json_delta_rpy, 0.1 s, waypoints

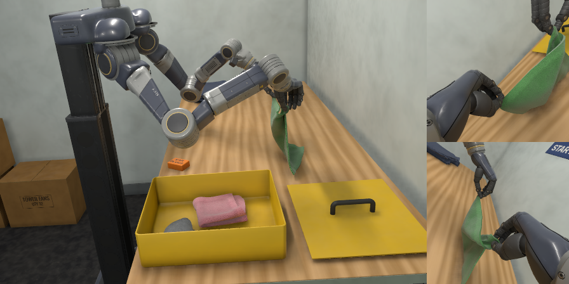R 586 -138 241, 13 28 -95, 40 86 31, 0, tips 16 41 123, 20 55 125, 4 52 124, -12 50 122, -28 51 110. L 573 78 224, 23 -8 -97, -92 31 -24, 0, tips 15 -47 121, 21 -54 125, 4 -52 124, -13 -50 122, -27 -52 109. Base. Camera 391 -1381 639, -4 93 -38, 100 1 -8

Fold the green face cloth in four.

{"right": {"position": {"x": -5.0, "y": 0.0, "z": 20.0}, "rotation": {"roll": 0.1, "pitch": 0.0, "yaw": 7.7}, "grip": 0.01, "thumb": {"thumb_x": 0.9, "thumb_y": 13.0, "thumb_z": -5.1}, "index": {"index_x": -0.1, "index_y": -8.2, "index_z": -3.1}, "middle": {"middle_x": 0.4, "middle_y": -0.8, "middle_z": -1.1}, "ring": {"ring_x": 0.0, "ring_y": 0.4, "ring_z": -0.7}, "little": {"little_x": 0.1, "little_y": 0.9, "little_z": 0.0}}, "left": {"position": {"x": -0.1, "y": 10.0, "z": 20.0}, "rotation": {"roll": 0.2, "pitch": 0.1, "yaw": -0.4}, "thumb": {"thumb_x": 2.2, "thumb_y": -5.3, "thumb_z": -2.5}, "index": {"index_x": -0.7, "index_y": 7.6, "index_z": -3.0}, "middle": {"middle_x": 0.2, "middle_y": 1.1, "middle_z": -0.6}, "ring": {"ring_x": 0.0, "ring_y": -0.8, "ring_z": 0.0}, "little": {"little_x": 0.3, "little_y": -1.8, "little_z": 0.0}}, "base": {"forward": 0.0, "left": -0.1, "turn_left": 0.0}}
